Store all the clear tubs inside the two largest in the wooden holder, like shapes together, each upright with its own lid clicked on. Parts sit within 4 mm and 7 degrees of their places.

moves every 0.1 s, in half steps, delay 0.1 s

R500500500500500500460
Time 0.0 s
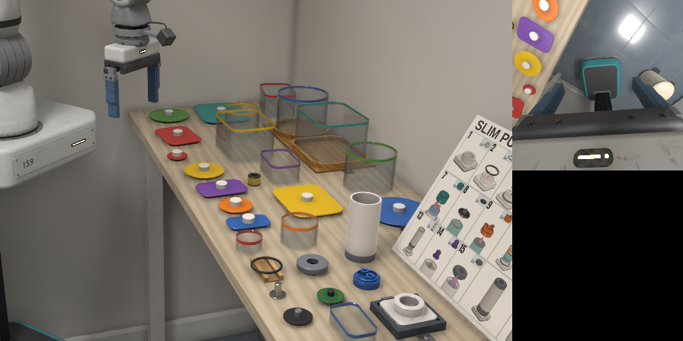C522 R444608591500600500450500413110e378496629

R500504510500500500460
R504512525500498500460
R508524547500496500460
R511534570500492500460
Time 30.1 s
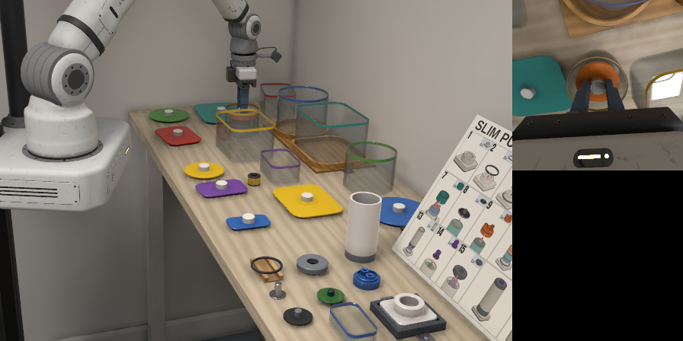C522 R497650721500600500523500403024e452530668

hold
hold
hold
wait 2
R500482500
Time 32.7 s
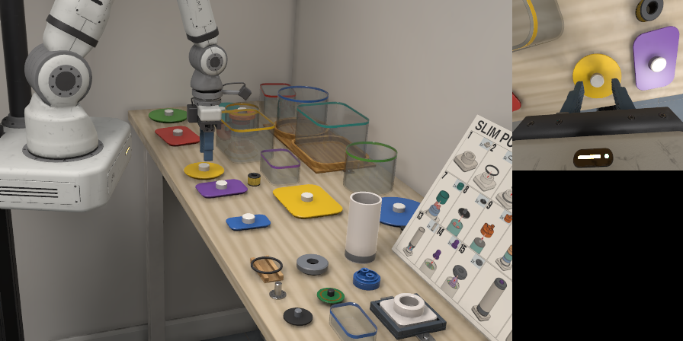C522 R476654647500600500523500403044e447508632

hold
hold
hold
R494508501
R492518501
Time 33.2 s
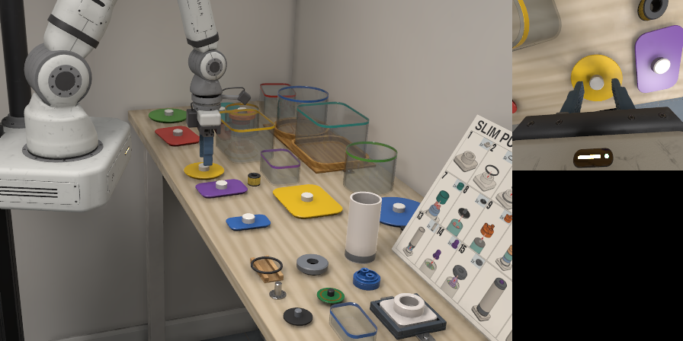C522 R476656647500600500523500403044e449510634

R494522501
R497520500500500500460
R500514500501500498460
R500506500501500498460
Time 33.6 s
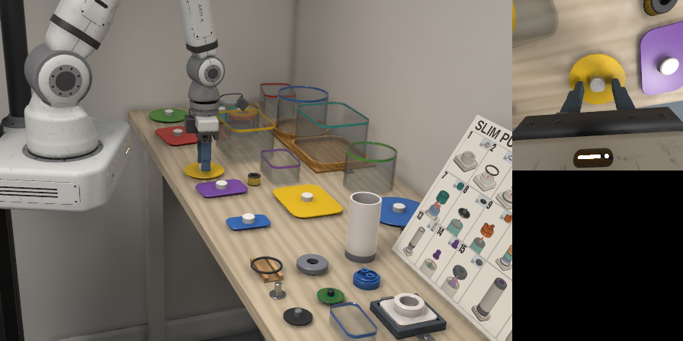C522 R475660647500600500523500403043e453512636

R500500500500500500466
hold
hold
R500500500
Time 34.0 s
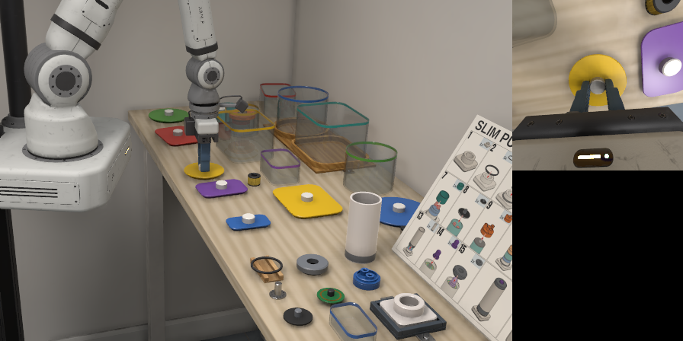C522 R475661647500600500523500403024e454513636

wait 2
R500484500
R500464500
R500440500
R504422505
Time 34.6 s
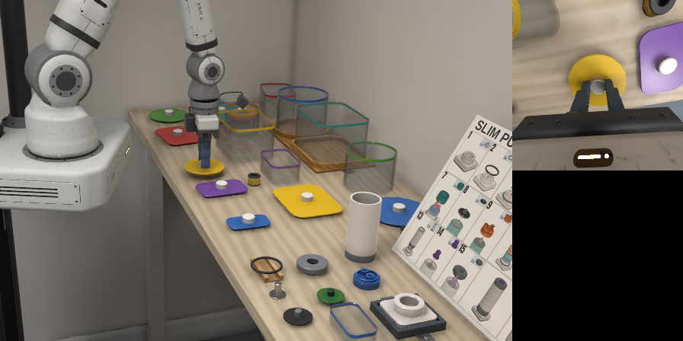C522 R475658647500600500523500403024e450510635

R512414521
R519418538
R531434560
R539452575
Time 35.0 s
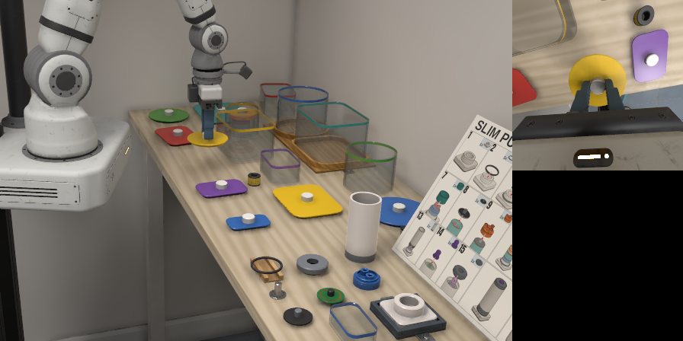C522 R477640652500600500523500403024e436502628

R543472583
R545486587
R545492587
R545492587
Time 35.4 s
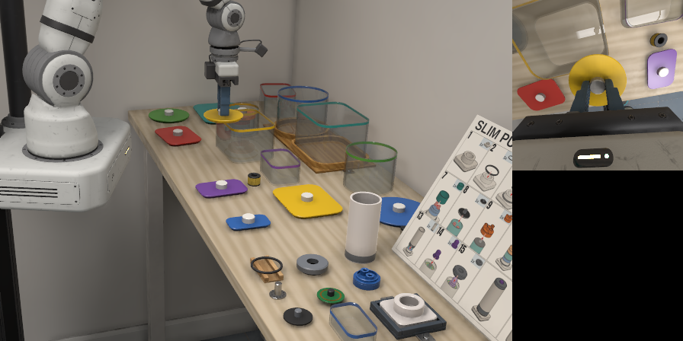C522 R487633669500600499523500403024e437504634

R542492582
R539494573
R529496556
R519498536
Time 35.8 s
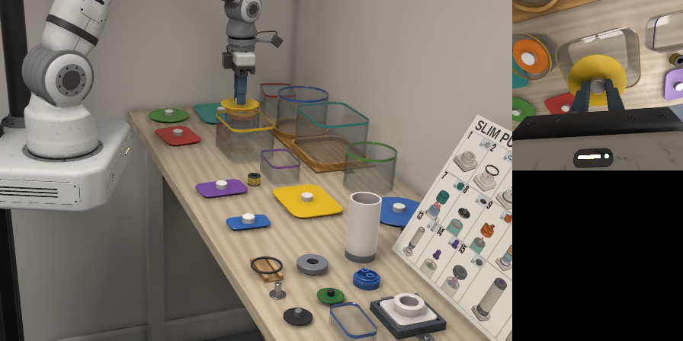C522 R496631687500600500523500403024e444510643

R510498517
hold
hold
hold
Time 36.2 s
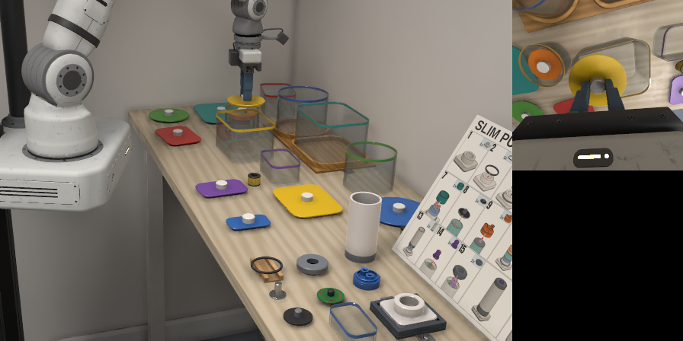C522 R499631692500600500523500403024e446512646

R498500516
R496502536
R494506560
R492510576
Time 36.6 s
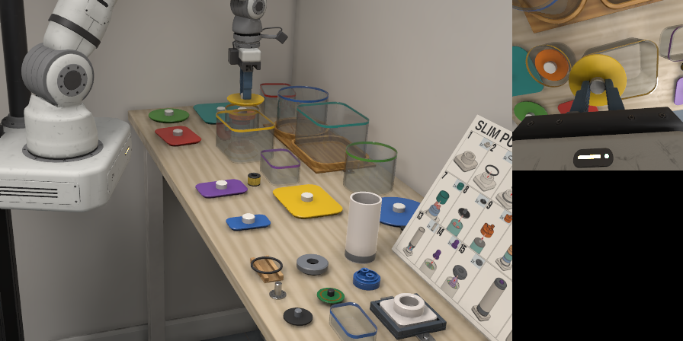C522 R498631697500600500523500403024e446513648

R493510589
R493510589
R493512574
R494518553
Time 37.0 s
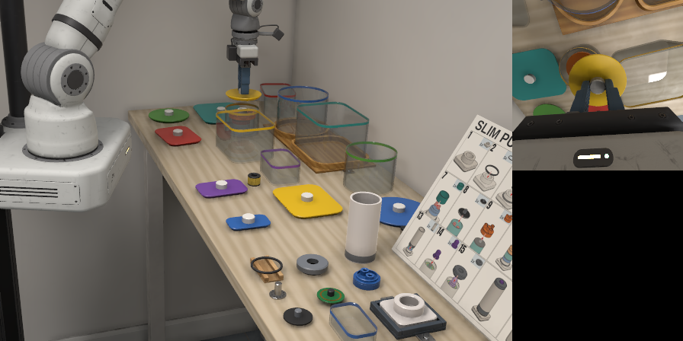C522 R497634717500600499523499403024e447522661

R498528530
R498538516
R499538504
R500532500
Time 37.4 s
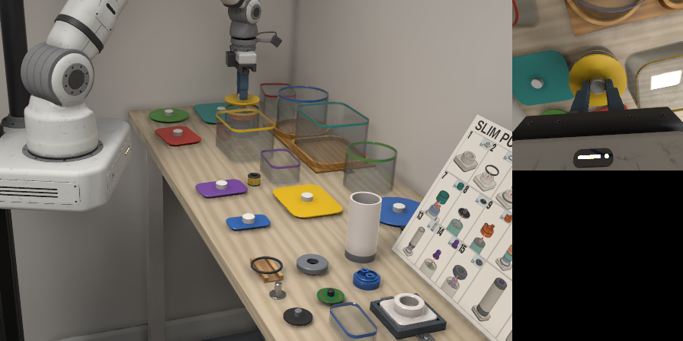C522 R497640721500600500523500403024e449525665

R501526498
R500522500
R500518500
R498520499
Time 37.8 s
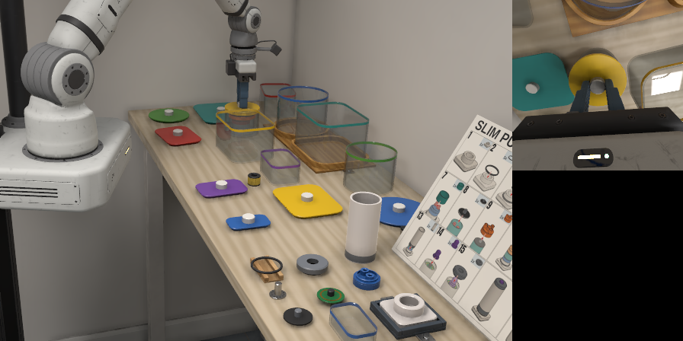C522 R497645721500600500523500403024e451528667

R498520499
hold
hold
R498502499
R498478499
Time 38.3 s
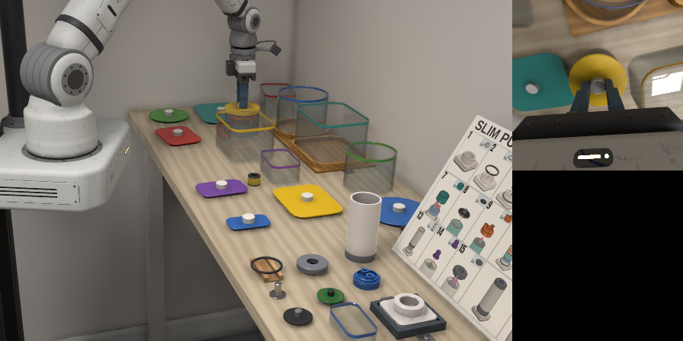C522 R497645721500600500523500403024e451528667

R498440499
R500408500
R505398494500498500500
R512402487500496500500
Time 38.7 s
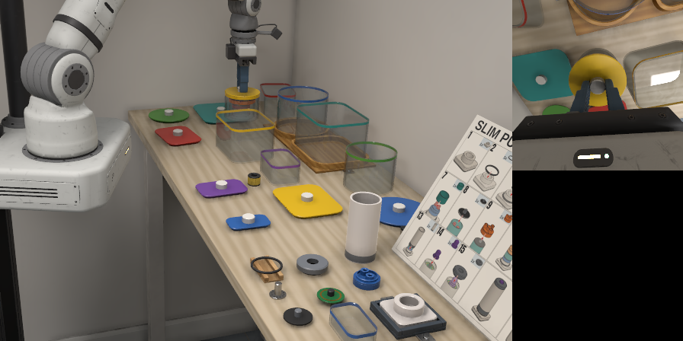C522 R497632721500600500524500403024e448523663

R531418468500488500500
R545438448500480500500
R561456433500476500500
R568468423500474500500
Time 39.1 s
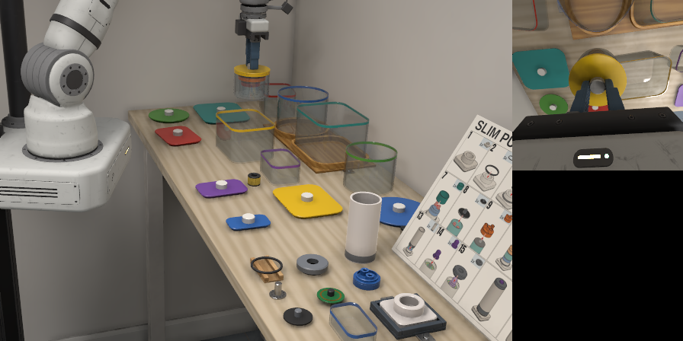C522 R506615711500600500536500407024e447516652

R572476421500472500500
R572482421498472499500
R572488421498472499500
R571492418500472500500
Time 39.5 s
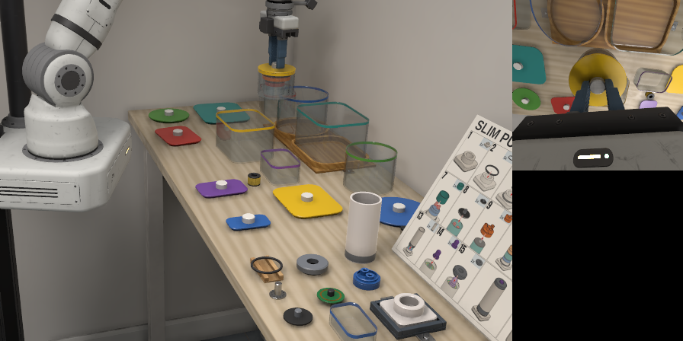C522 R520611696500600500553500415024e451515646

R573494417500470500500
R571494418498470499500
R570494420498472499500
R570492420500472500500
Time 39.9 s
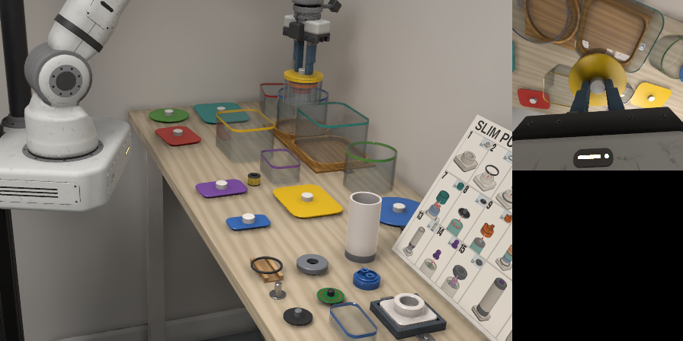C522 R537610676500600500572500431024e460518638

R569494422500472500500
R562494429500474500500
R546496447500482497500
R530496465500488497500
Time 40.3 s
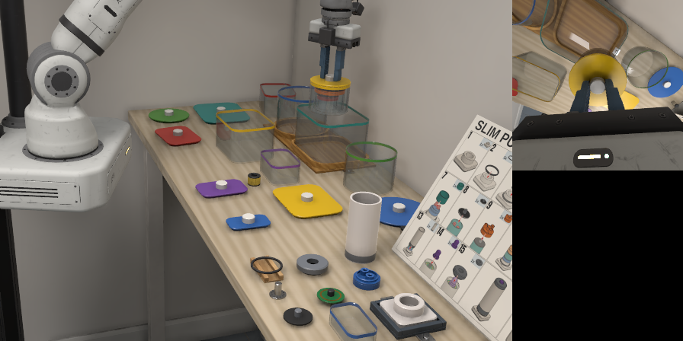C522 R549609662499600500583501444024e466521633

R515496483
hold
hold
hold
hold
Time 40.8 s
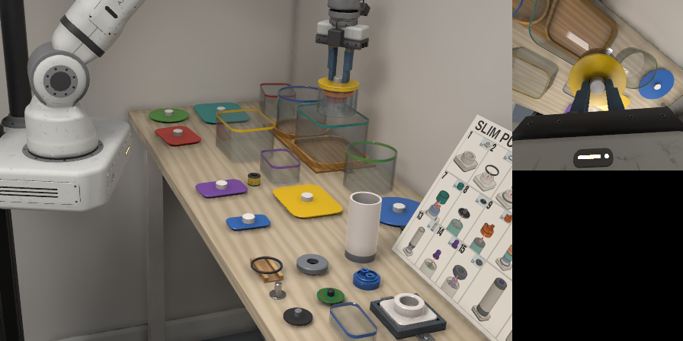C522 R552608658500600500585500448024e468522631

R511504485
R525508469
R543512447
R555516434
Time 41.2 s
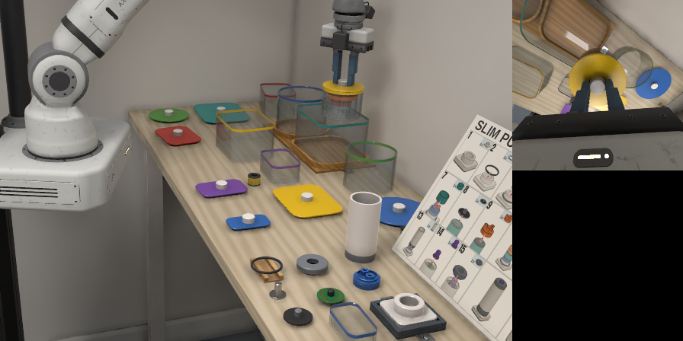C522 R556610654500600500585500447024e470523630

R560522427
R558528431
R544538446
R529548464
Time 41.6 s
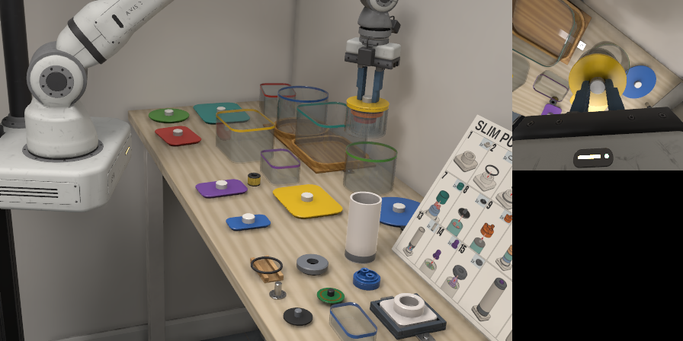C522 R568615639500600500585500447024e479531624

R516552482
R506550492
R501552498
R497552500
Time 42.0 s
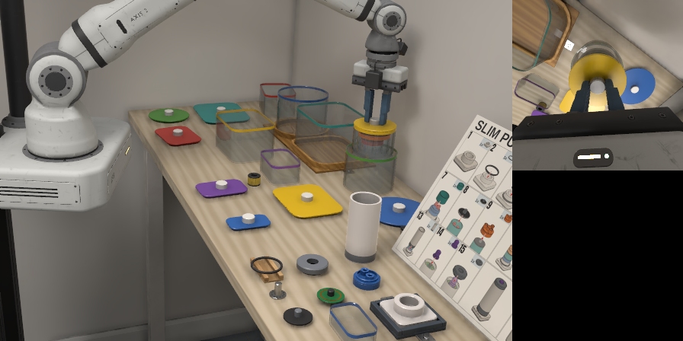C522 R572627635500600500585500447024e484537622

R499552502
R500550500
R498546499
R498540499
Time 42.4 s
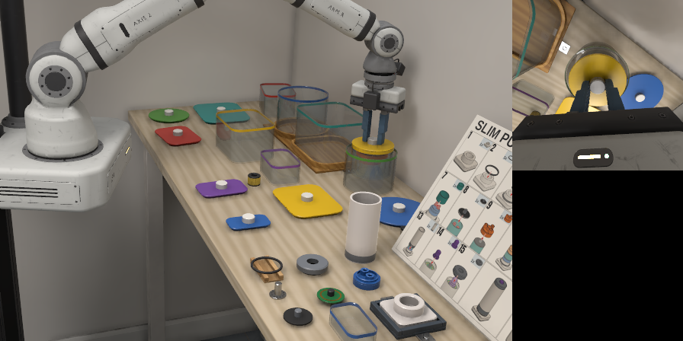C522 R571638635500600500585500447024e487542623

R500530500
R499524502
hold
R500502500
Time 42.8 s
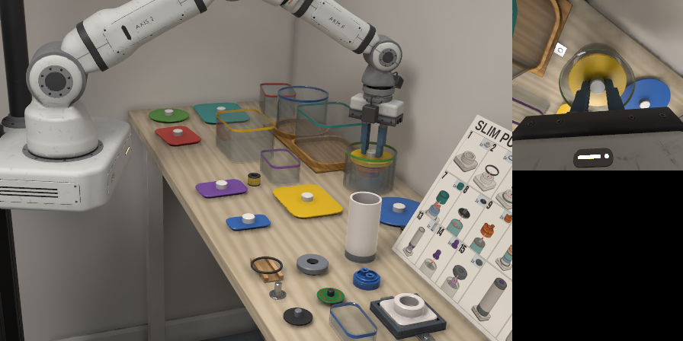C522 R571645635500600500585500447024e489545623

hold
hold
R500502500500500500511
R500500500
hold
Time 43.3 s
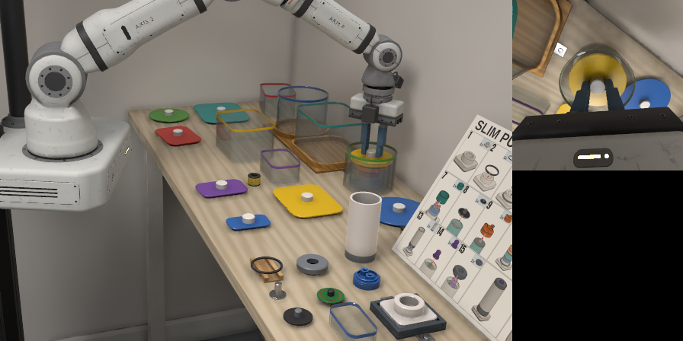C522 R571645635500600500585500447025e489545623

hold
hold
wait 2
R497480500
R495462504
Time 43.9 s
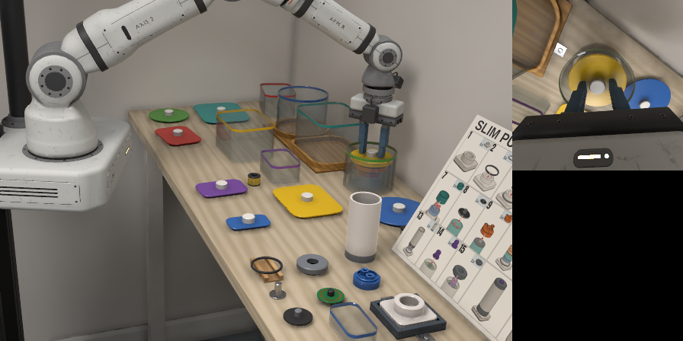C522 R571645635500600500585500447035e489545623

R485448514500498500500
R468446527
R448454544500496500500
R432470560
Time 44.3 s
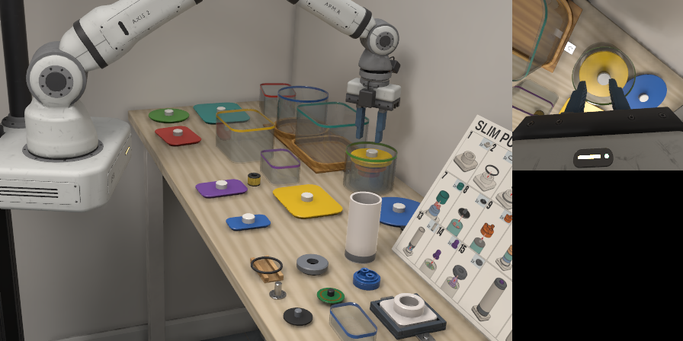C522 R568635638500600500586500448035e485538624

R425484566499496502500
R422492570499494502509
R420496570
R420496570502496501500
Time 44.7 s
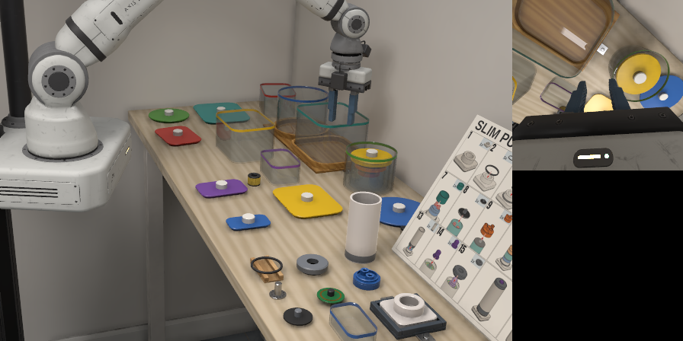C522 R552631652500600499587500451039e474528630

R420498570502494501500
R420500570
R420502570500496500500
R420502570500494500500
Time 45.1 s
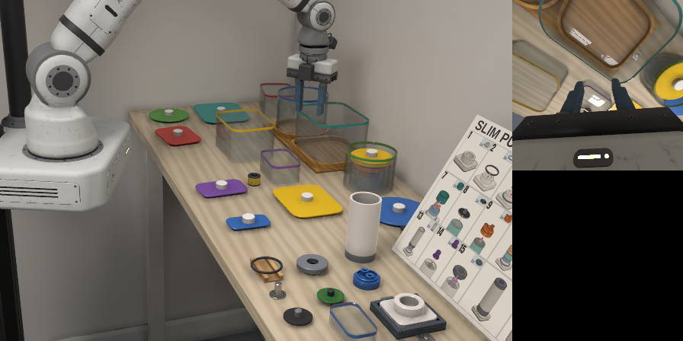C522 R535630668500600500589500454044e464521637

R421504568
R421508568502496501500
R420512570502494501500
R420512570
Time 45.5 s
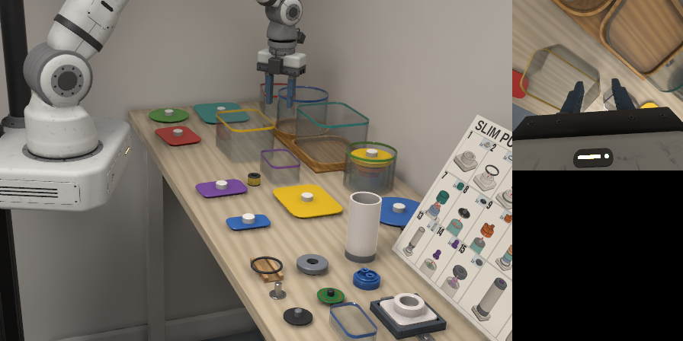C522 R518632683500600500590500457044e455517643

R421512568500496500500
R421512568500494500500
R421512568
R420512570502496501500
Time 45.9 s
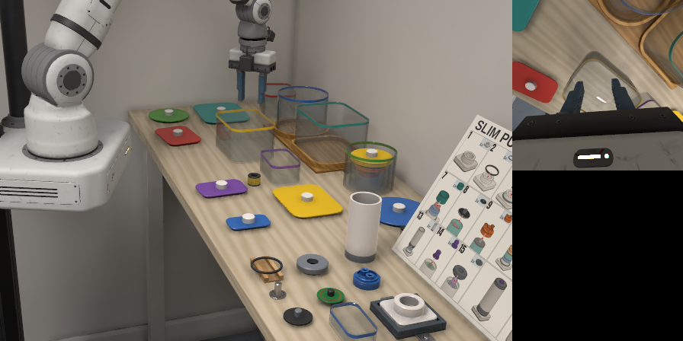C522 R500634698501600500592499461044e448516651

R420514570500494503500
R421516568499494502500
R421518568500496500500
R421518568502496501500
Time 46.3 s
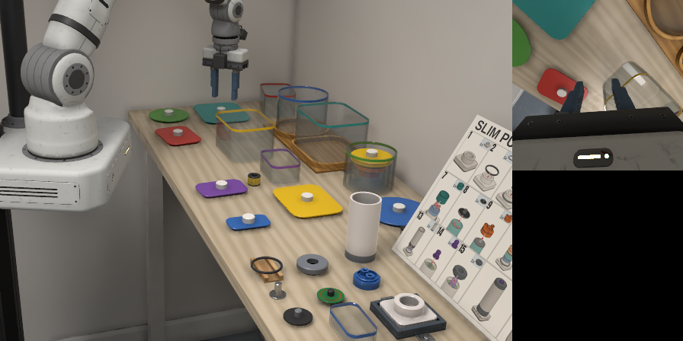C522 R483637713500600499593500464044e441517659

R421518568502496501500
R421518568502494501500
R421518568
R421518568500496500500
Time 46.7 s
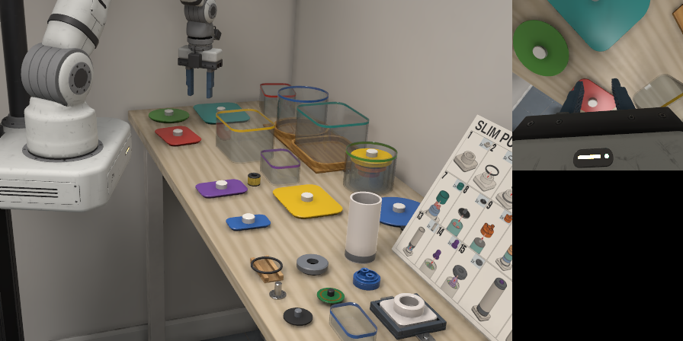C522 R466642728500600500595500467044e434520668

R423520565500496500500
R427522563502496501500
R442534549502496501500
R461546533
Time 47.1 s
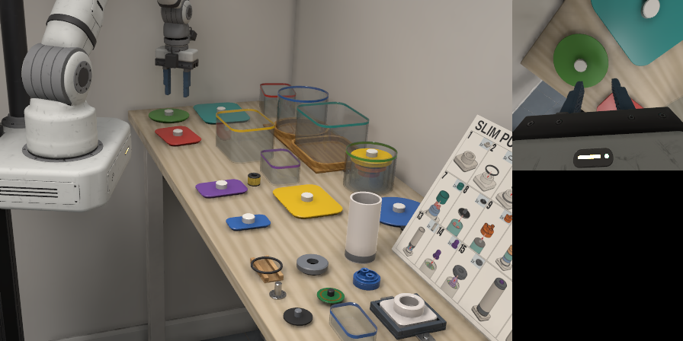C522 R449646743500600499595500470044e426526678

R481546516
R494536505
R500520500
hold
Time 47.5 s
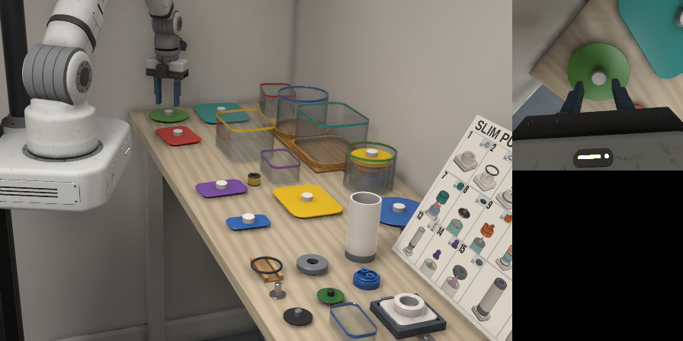C522 R444656748500600500596500471044e425533684

hold
hold
R502510501
R503520502
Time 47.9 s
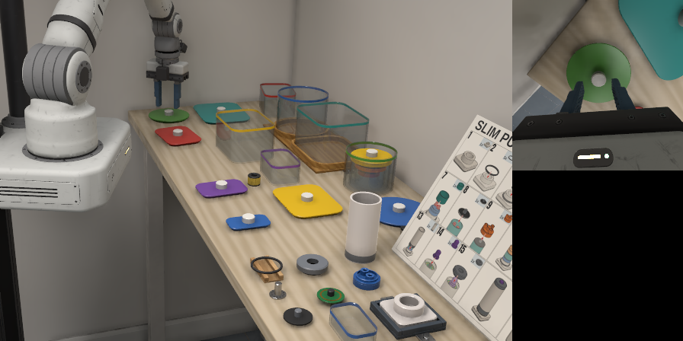C522 R444656748500600500596500471044e425533684

R503524502
R503520500500498500460
R501514498500498500460
R500506500500500500460
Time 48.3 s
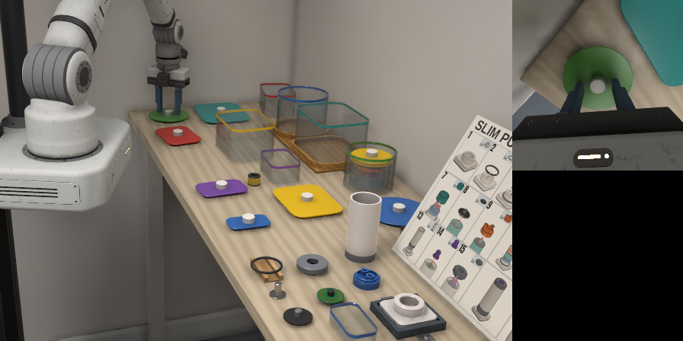C522 R445661748500600500596500472041e426535686

R499502502500500500464
hold
hold
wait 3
R500480500
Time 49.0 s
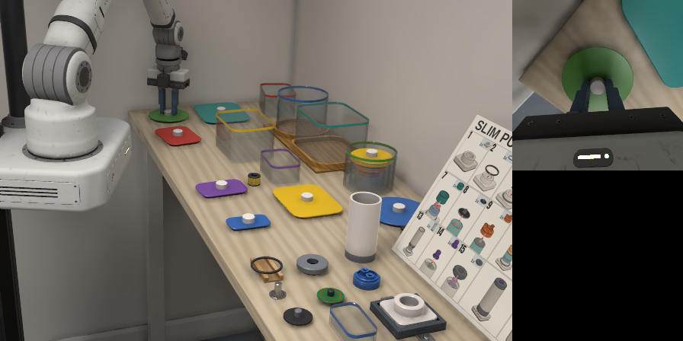C522 R444661748500600500596500472024e426536687

R501458498
R505434494
R515420486500502500500
R535428469500504500500
